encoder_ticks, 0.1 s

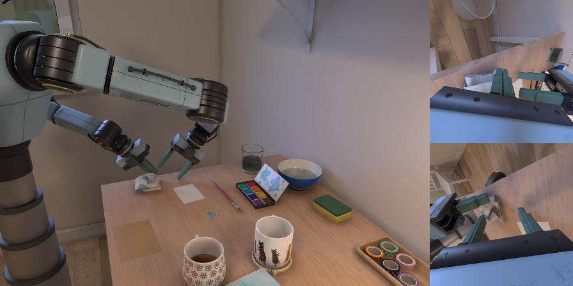R joints 63 48 -95 75 120 -71 -21, 387 -242 49, -38 52 -77, 43 -63 -64, 70. L joints 51 1 -98 85 -161 52 -51, 379 -174 33, 42 -49 -76, 28 -73 62, 1. Torso joints 319. Camera -465 -789 577, 84 37 -39, 41 -91 0
2767,2596,963,2907,3415,1236,1805,70,2627,2065,937,3019,213,2644,1470,1,319

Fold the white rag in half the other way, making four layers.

2783,2597,960,2912,3391,1239,1823,70,2627,2065,937,3019,213,2643,1470,0,319
